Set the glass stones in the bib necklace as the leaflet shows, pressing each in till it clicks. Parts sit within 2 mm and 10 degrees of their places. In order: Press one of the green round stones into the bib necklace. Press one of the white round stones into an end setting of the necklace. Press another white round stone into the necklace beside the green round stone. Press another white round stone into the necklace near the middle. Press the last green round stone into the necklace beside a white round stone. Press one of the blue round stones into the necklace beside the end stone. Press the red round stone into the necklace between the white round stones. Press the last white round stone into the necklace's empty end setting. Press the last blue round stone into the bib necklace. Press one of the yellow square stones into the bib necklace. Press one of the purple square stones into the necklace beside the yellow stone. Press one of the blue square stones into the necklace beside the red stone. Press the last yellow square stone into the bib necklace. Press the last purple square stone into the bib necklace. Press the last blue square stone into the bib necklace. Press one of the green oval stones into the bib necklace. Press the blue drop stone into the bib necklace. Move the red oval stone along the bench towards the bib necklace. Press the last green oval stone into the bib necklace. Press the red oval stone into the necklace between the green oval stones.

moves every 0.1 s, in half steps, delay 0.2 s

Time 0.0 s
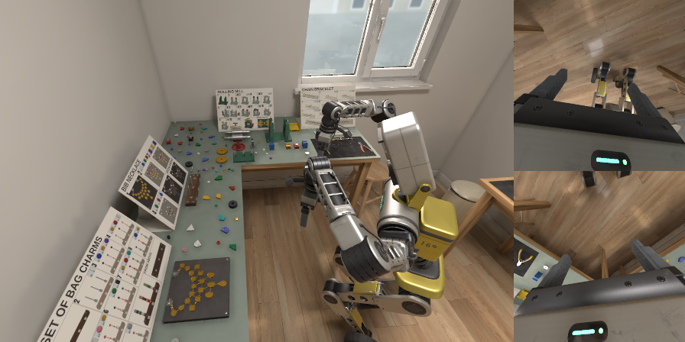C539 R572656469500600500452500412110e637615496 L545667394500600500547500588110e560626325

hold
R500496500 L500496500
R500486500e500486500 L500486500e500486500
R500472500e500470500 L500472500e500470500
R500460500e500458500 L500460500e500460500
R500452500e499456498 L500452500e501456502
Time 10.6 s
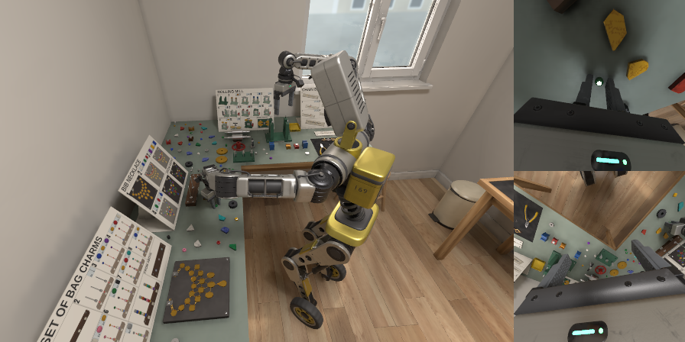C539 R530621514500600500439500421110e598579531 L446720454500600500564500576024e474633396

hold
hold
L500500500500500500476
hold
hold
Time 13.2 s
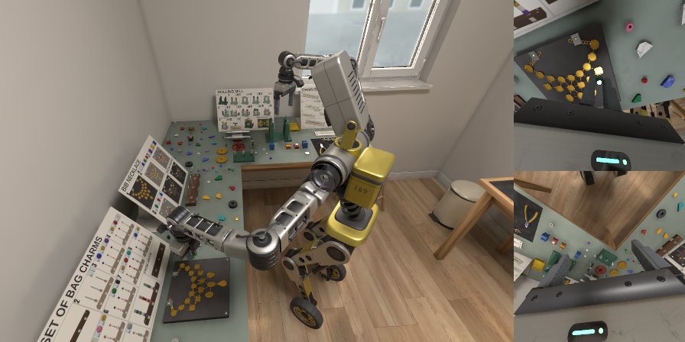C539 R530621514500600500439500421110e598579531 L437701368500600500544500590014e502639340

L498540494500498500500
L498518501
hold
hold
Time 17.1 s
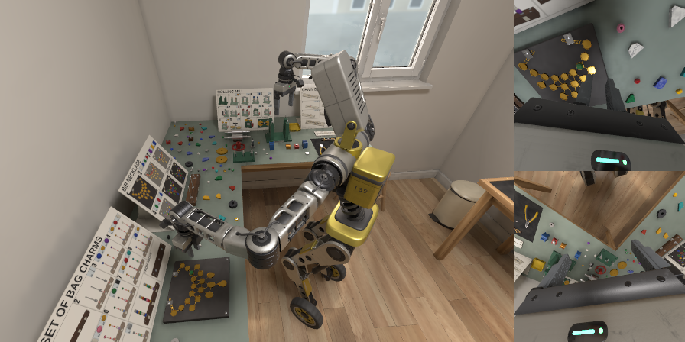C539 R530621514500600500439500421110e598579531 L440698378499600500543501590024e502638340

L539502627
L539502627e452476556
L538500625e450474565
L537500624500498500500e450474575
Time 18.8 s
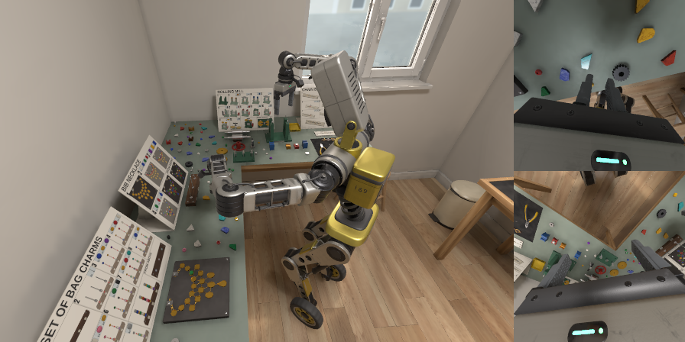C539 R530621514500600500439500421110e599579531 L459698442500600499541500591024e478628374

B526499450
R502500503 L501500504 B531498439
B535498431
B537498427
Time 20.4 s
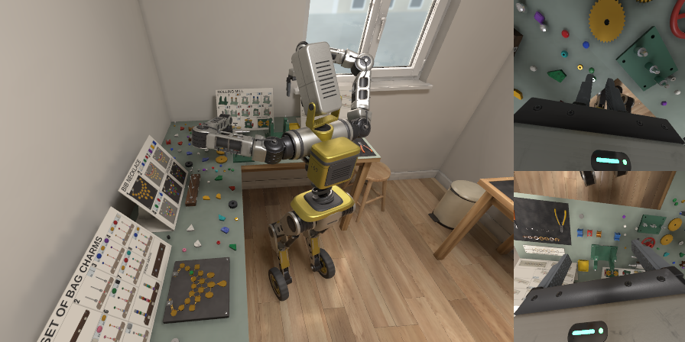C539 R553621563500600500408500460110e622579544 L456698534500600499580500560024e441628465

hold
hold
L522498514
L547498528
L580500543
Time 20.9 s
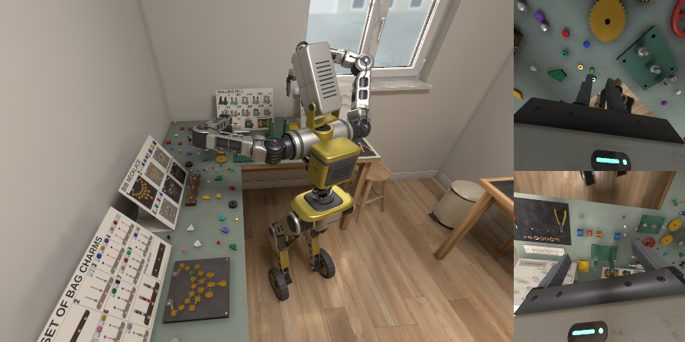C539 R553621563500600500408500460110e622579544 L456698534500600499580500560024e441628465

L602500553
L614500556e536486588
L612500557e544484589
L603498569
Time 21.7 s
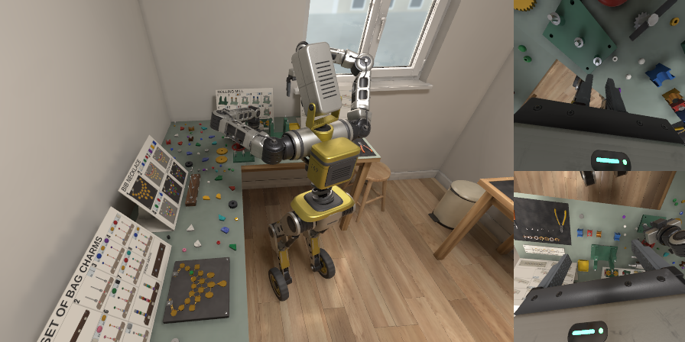C539 R553621563500600500408500460110e622580544 L495698559500600499580500561024e456626498

L546542578e576532561
L524552547
L506548518
L497530502
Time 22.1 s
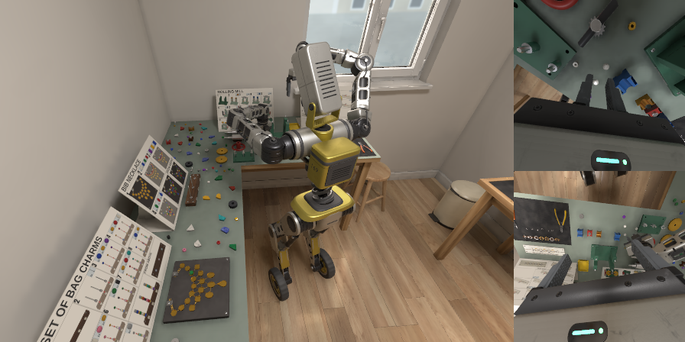C539 R553620563500600500408500460110e622579544 L507704577500600499579500561024e473632514

hold
L500502500
hold
hold
L501510502500506500500
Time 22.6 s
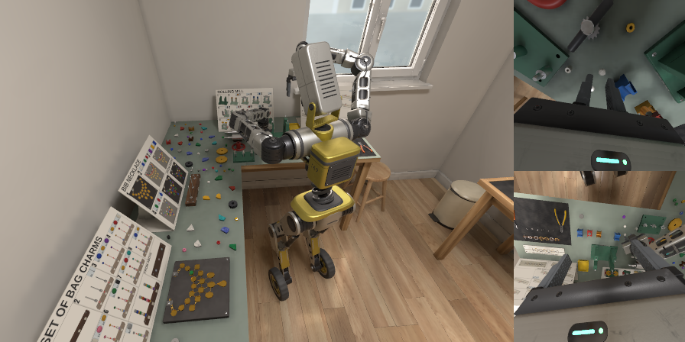C539 R553621563500600500408500460110e622579544 L507709578500600500579500561024e475635516

L504524502500514500500
L505540504501518502500
L505546504501518502500
L504540502500512500500
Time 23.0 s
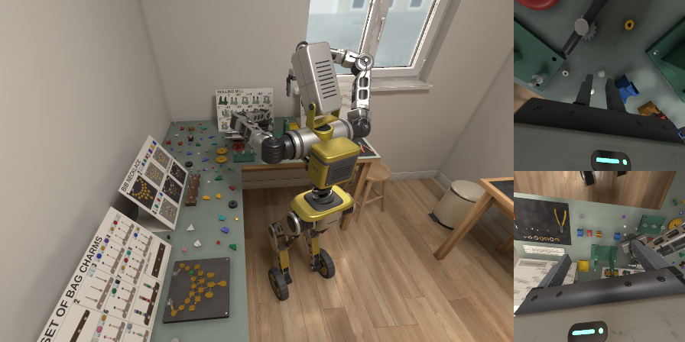C539 R553621563500600500408500460110e622579544 L508712578500600500583500555024e476637517

L501526502
L498512501
L500504500
hold
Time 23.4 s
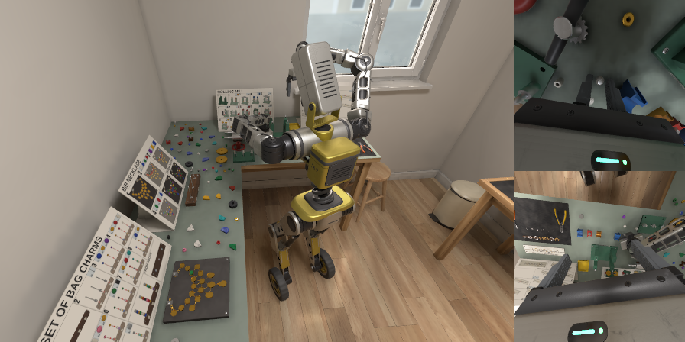C539 R553621563500600500408500460110e622579544 L508720579500600500587500549024e478642517

hold
L500500500500500500476
hold
hold
hold
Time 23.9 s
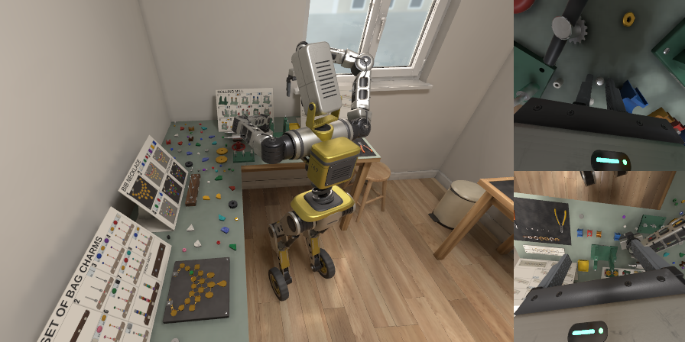C539 R553621563500600500408500460110e622579544 L508720579500600500587500549014e478642517

L500498500
L500490500
L500482500
L502472496e493478497
L505464489e490468497
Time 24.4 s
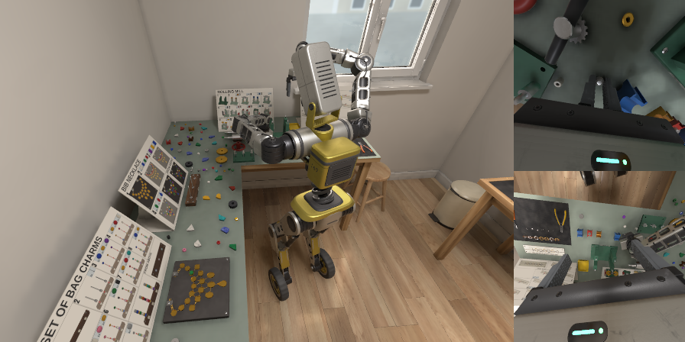C539 R553621563500600500408500460110e622579544 L508719579500600500587500549014e478642517

L508460480
L507458473
L493438470
L474418467
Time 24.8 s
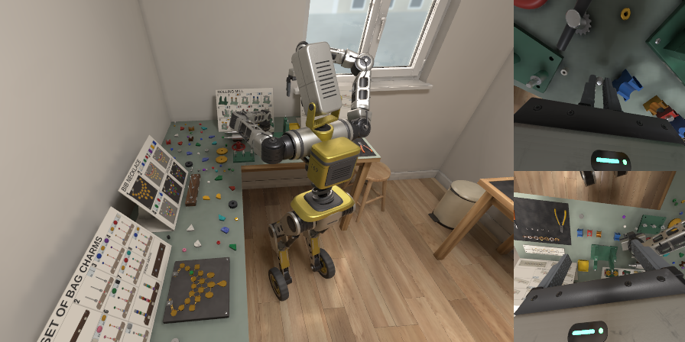C539 R553621563500600500408500460110e622579544 L510711576500600500587500549014e476636516

L442436453498498501500
L416472437497496500500e428472434
L403494429497494500500
L400498429500494500500
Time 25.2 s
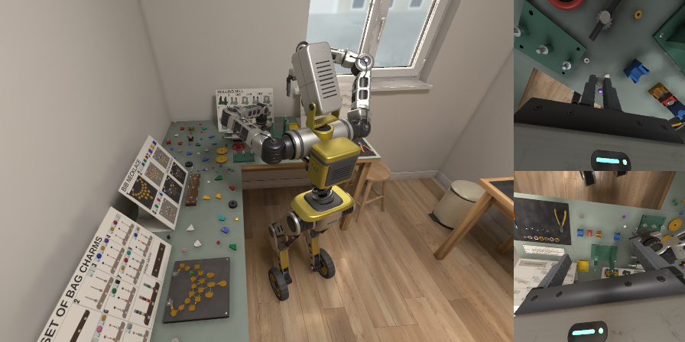C539 R553621563500600500408500460110e622579544 L501698567499600500586501550014e466628509

L403500429500496500500
L403500429498496501500
L402500428498494501500e454502412
L403500429498494501500e461500407
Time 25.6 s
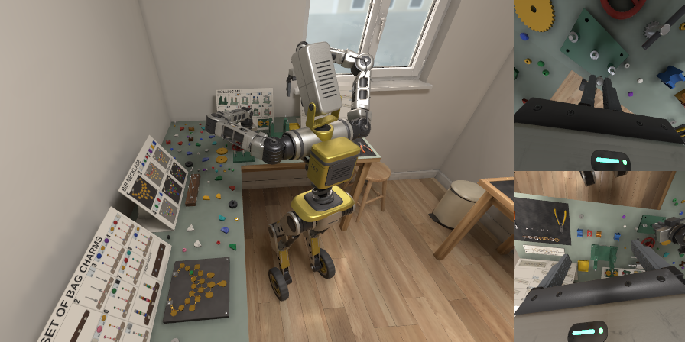C539 R553621563500600500408500460110e622579544 L481697552500600501585500553014e451627491

L408500433500496500500e470502413
L417500439499496498500
L435500453500496500500
L455500468498496501500
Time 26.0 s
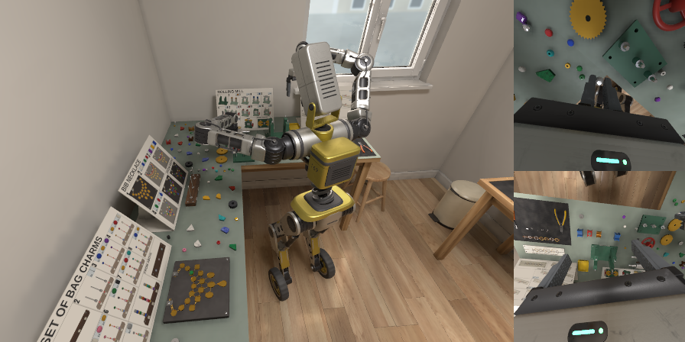C539 R553621563500600500408500460110e622580544 L461698537500600500583500556014e442627472

L477500485
L491500494
hold
hold
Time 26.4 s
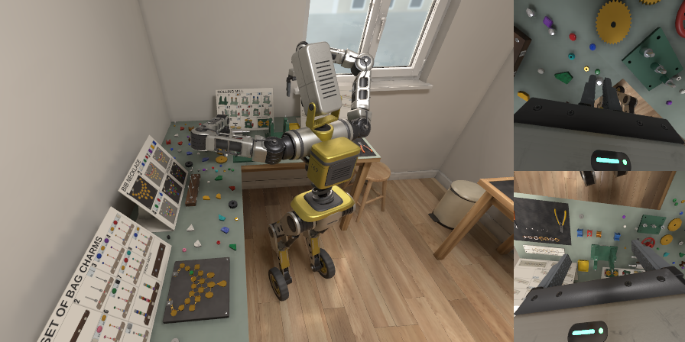C539 R553621563500600500408500460110e622579544 L452697531500600500581500558014e440629462

B499500501
B496500508
B490500521
B482499536
R498498497 B474499550
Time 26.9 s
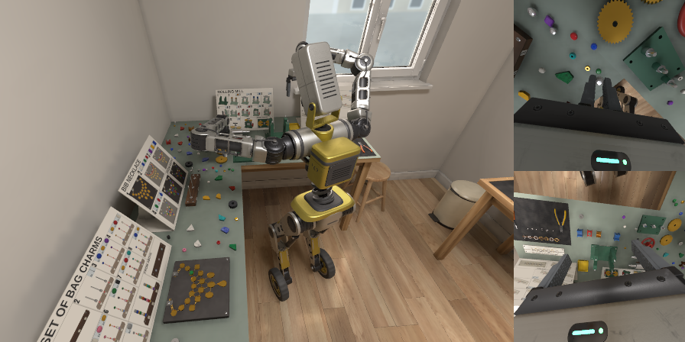C539 R553621562500600500409500459110e621579544 L452698530500600499581501559014e440629460

L499498496 B469498561
B465498568
R499500498 B463498573
B463498574
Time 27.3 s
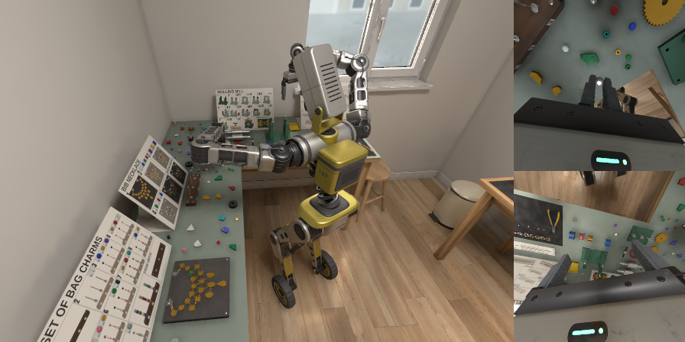C539 R544621550500600500415500447110e614579542 L449698505500600499572501569014e446629434

B465497572
B467497566
B471498557
R501500502 B477499545
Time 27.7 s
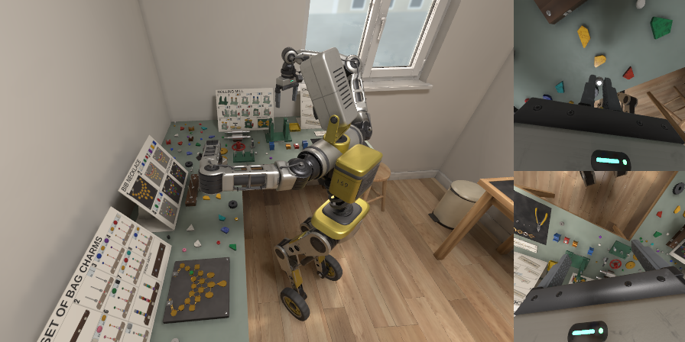C539 R533620529500600500428500430110e604579536 L450697464500600500556500583014e463629395

B485500531
R501502504 L498502504 B493500516
R501502504 L499502506
hold
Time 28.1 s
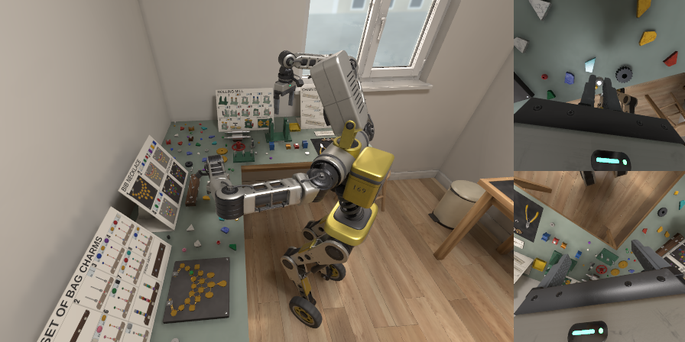C539 R529620514500600500439500421110e598579531 L456697438500600500543500590014e479629371

hold
hold
hold
hold
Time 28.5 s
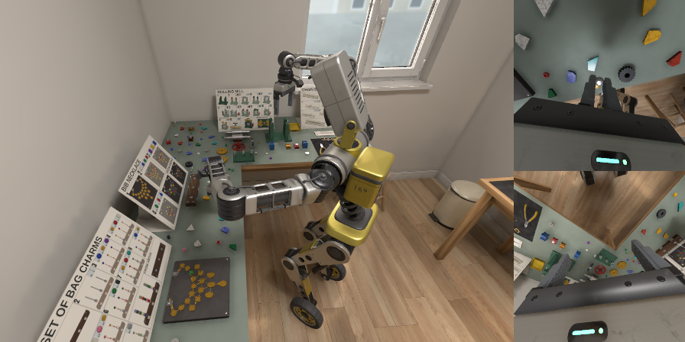C539 R529621514500600500439500420110e598579531 L456698438500600499543501590014e479629371

L489500478
L476500453
L464500425
L454500405
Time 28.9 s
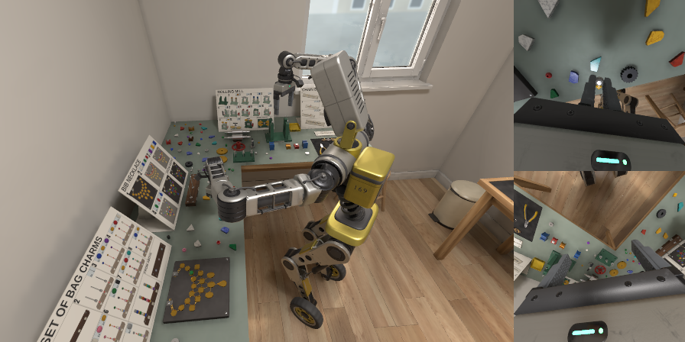C539 R529621514500600500439500420110e598579531 L455698435500600499543501590014e480629370

L450500396
L449500394
L447500395
L447500395
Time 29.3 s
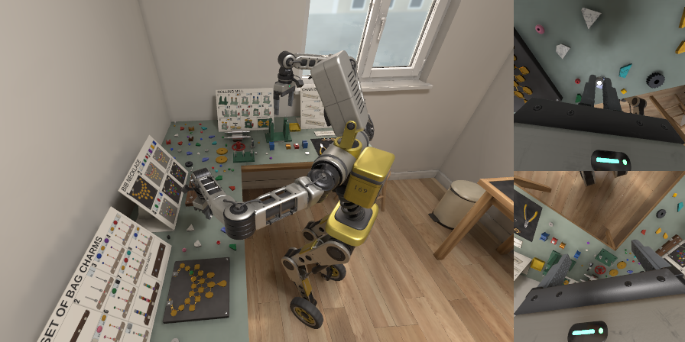C539 R529621514500600500440500420110e598579531 L446698415500600500543500590014e486632358

L447502395
L447502395
L450504396
L452510399
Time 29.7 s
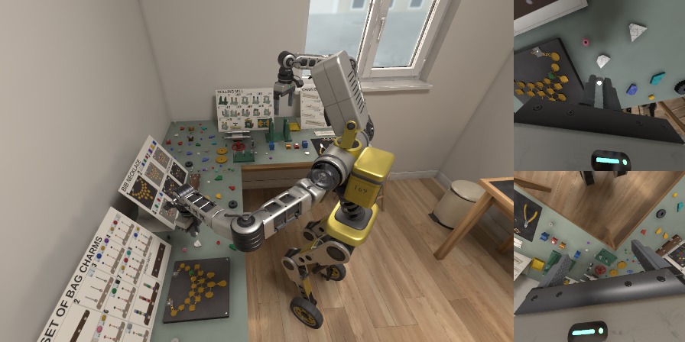C539 R529621514500600500439500420110e598579531 L434698392500600500543500590014e491635350

L460534420e498500504
L470560445e492502513
L485564472e491506511
L496550491e490508507
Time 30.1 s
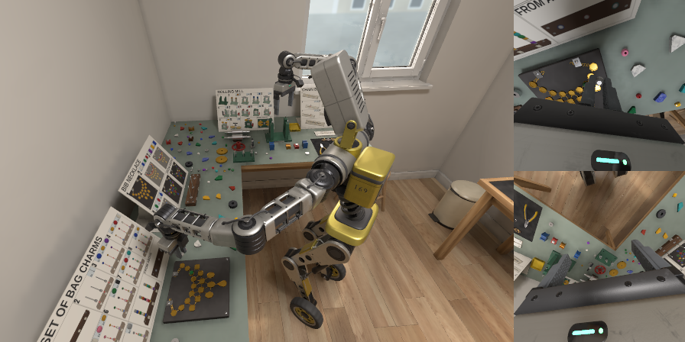C539 R529620514500600500440500420110e598579531 L425703373501600500543500590014e492635349

L500526500501500502500e495504503
Le497500500
hold
L501500502
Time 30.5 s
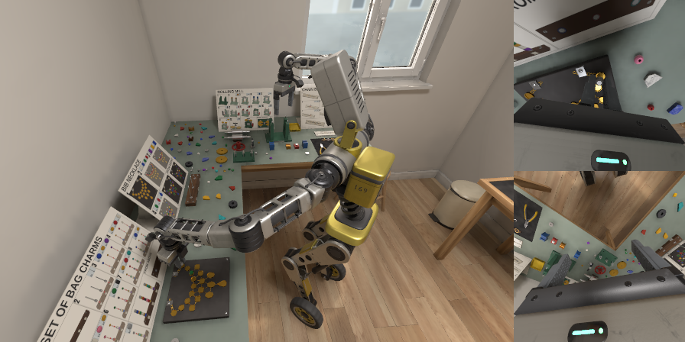C539 R529621514500600500439500420110e598579531 L424712371500600500543500590014e491637351

hold
L501502504
L501506504
L501508504
L501508502
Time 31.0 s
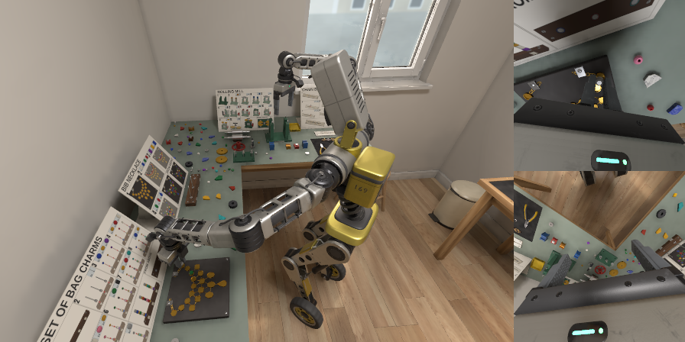C539 R529621514500600500440500420110e598579531 L424712371500600500543500590014e491636351

L500508500
L498510501
L498514501
L500518500
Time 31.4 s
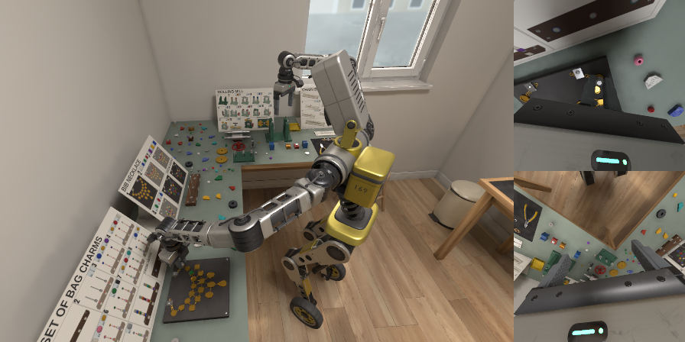C539 R529621514500600500440500420110e598579531 L424714372500600500543500590014e490637351

L500524500
L500534500
L501536502500502497500
L501530502
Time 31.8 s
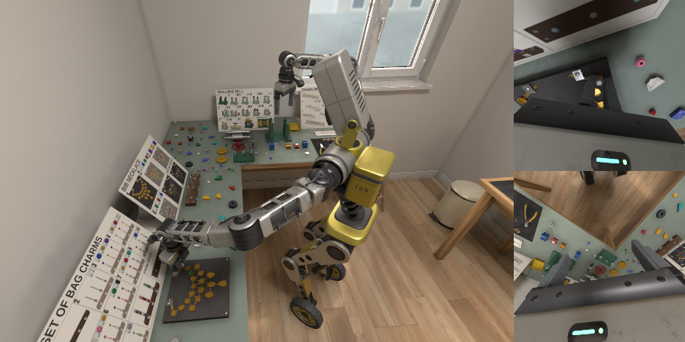C539 R530620514499600500440500420110e598579531 L424715372499600500542501591015e490637352

L501518502
L501506502
L501502502
hold
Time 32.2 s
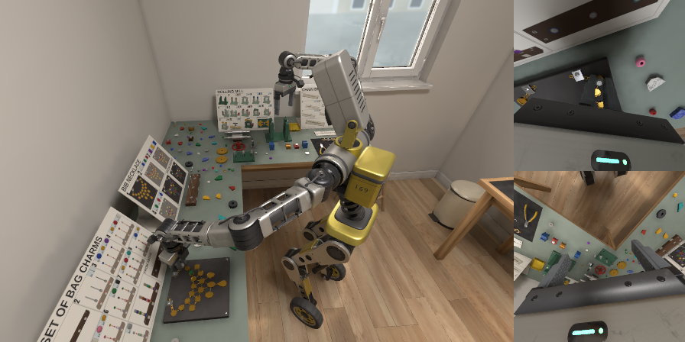C539 R530621514500600500439500420110e598579531 L424715372500600500543500590014e490637352

hold
hold
L500500500500500500500
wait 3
R500500500500500500460 L500500500500500500510
R500500500500500500460
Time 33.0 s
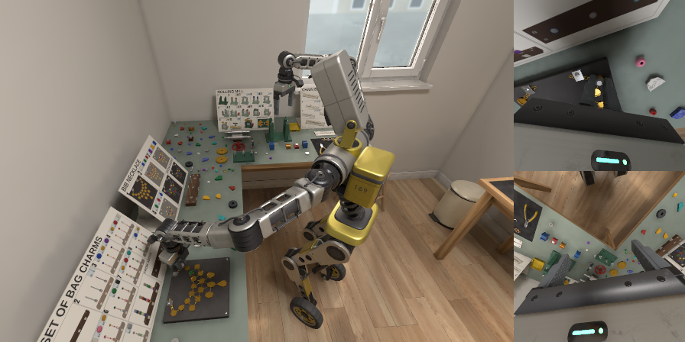C539 R529621514500600500439500420110e598579531 L424715372500600500543500590014e490637352

R500500500500500500460
R500500500500500500460
R500500500500500500468
hold
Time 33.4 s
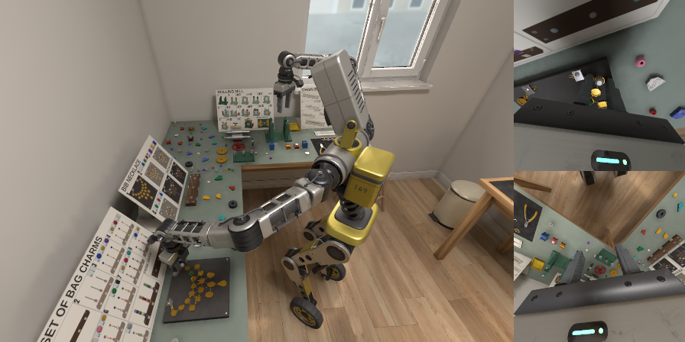C539 R529621514500600500440500420042e598579531 L424715372500600500543500590024e490637352

R500502500
R500520510500504500500 L500480500
R496544522500510500500 L501454504
R495574541500518500500 L507424520499502498500
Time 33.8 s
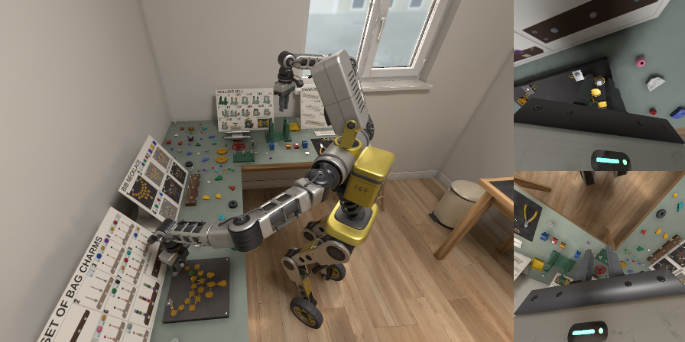C539 R529621514500600500439500420025e598579531 L424715371500600500543500590024e490637352

R494598551500522500500e504528534 L515406538499506498500
R493614556500526500500e502532533 L528408563500518500500
R492616557500526500500e496536532 L539424585500532500500
R488612563500526500500 L545438598500540497500
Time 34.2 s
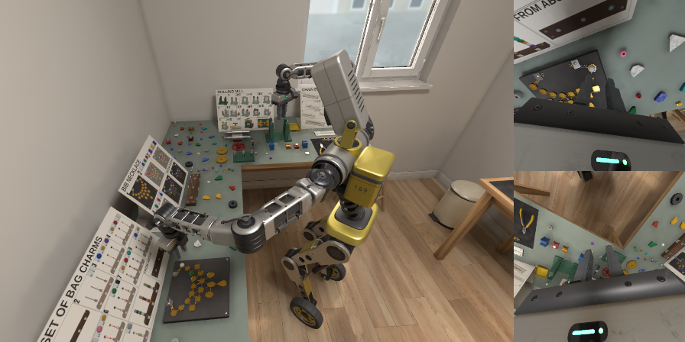C539 R528638523500600500429500429025e598584537 L426698377500600500546500589024e492635349

R483608566500526500500e483558542 L546444602500540497500
R477602571501526502500e477566541 L552446600502540499500
R471598577501526502500e474572536 L556446600500540500500
R468596579500526500500 L565446594500542500500
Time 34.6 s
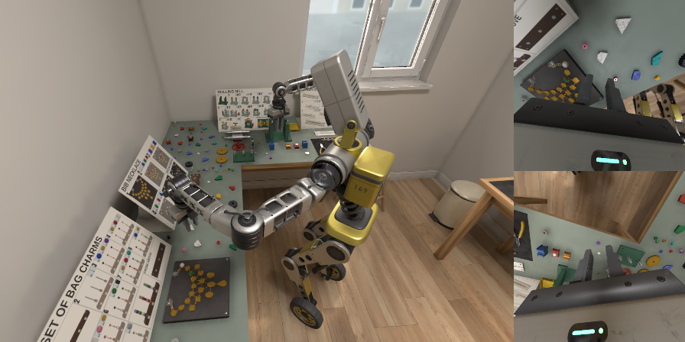C539 R525662536500600500417500444025e596593544 L436685398500600500569500573024e491633350

R467594580500526500500 L568444589502540499500e484474526
R465594579501526502500e463574517 L574444583502540499500
R467596578501526502500 L579442579500540497500
R473598566500520500500 L582442574500540497500
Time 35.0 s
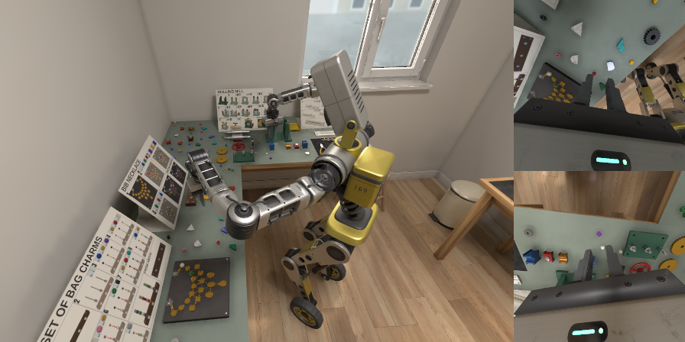C539 R518682553501600500408501461025e589607550 L450673417500600500587500549024e488629355

R477594551501514502500 L586440569502540499500
R485580530501508502500 L591438558502540499500
R494560512 L595436550500540500500e491458539
R496534501 L593440544500538500500e493456539
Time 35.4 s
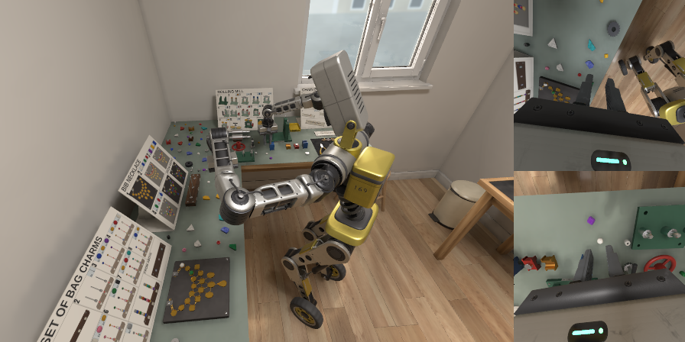C539 R513703565501600500403500474025e581623551 L467660432500600500598500521024e484623363

L586444537500536497500e496458540
L570456529500528497500
R500498500 L550466521502520499500
L528482512502512499500
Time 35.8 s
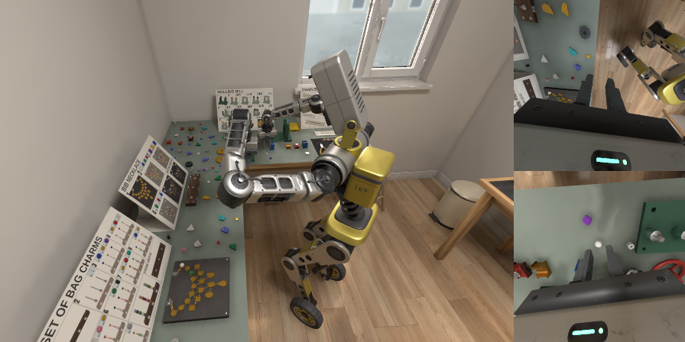C539 R513709566500600500403500475025e578629551 L486648441500600500600500494024e483614371

L511494505
hold
hold
hold
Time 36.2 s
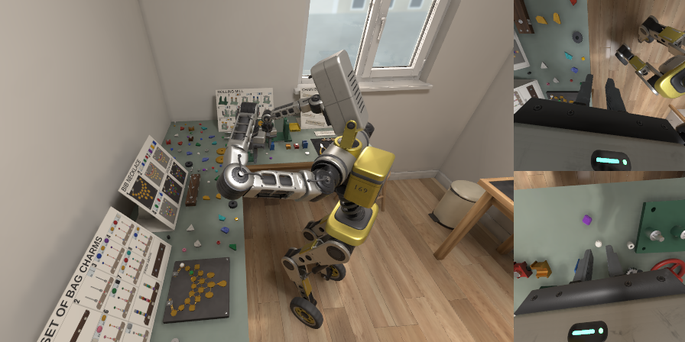C539 R513709566500600500403500475025e579629551 L492645444500600500599500486024e482611375

R501510504500502500500
R500522507
R500536507500502500500
R499542508500504500500
R500538507
R500526503
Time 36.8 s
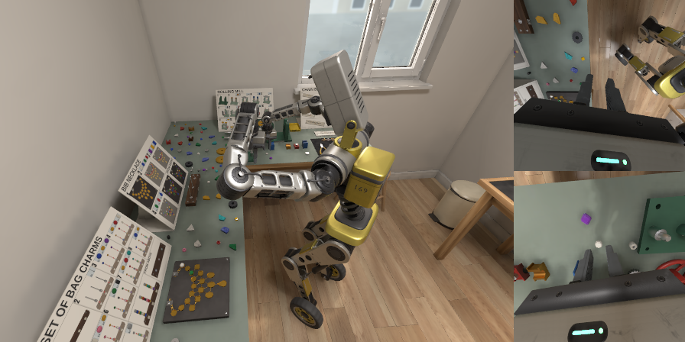C539 R513713567500600500403500476025e578631551 L492645444500600500599500486024e482611375

R500512500
hold
hold
hold
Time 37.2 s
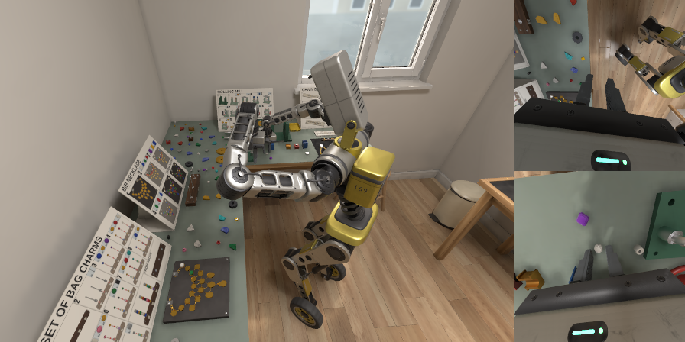C539 R513719568500600500403500477025e576635550 L491645444500600500599500487024e482611375

R500500500
R500504500501500502500
R500506500
R500506500
R500506500
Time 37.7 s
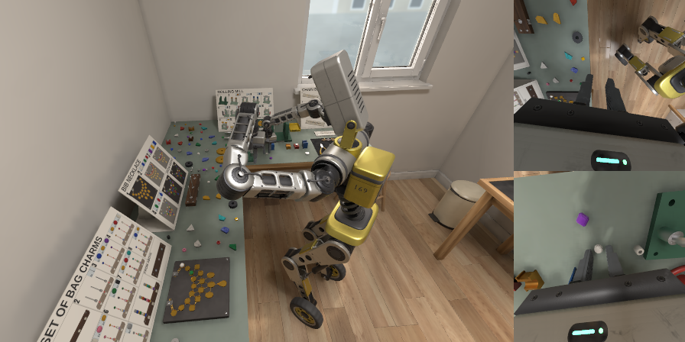C539 R513720568500600500403500477025e577635550 L491645443500600501599500487024e482611375

R500506500
R500506500
R500506500
R500506500
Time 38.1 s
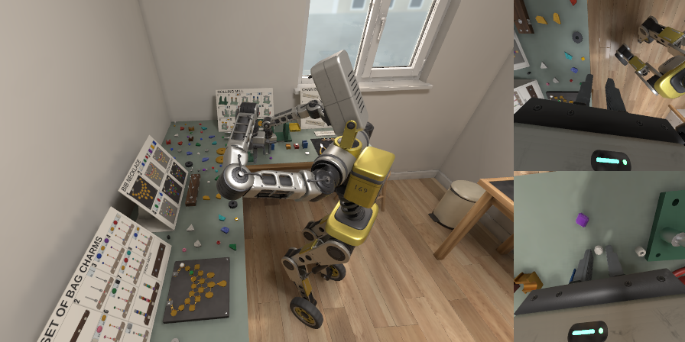C539 R513721568500600500403500477025e577636550 L491645443500600500599500487024e482611375

R500506500
R500510500
R500500500
hold
hold
